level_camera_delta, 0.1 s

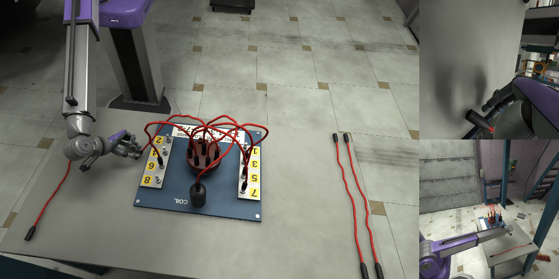R -260 801 501, 77 64 -2, -20 26 94, 27, tips 15 27 122, 24 69 123, 6 69 123, -9 31 79, -18 32 70. Base. Camera 823, 2 82 57, 100 -2 0

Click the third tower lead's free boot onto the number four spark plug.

R492491501500500500499t500500500i500500500m500499500r500500499l500501501 B500500500
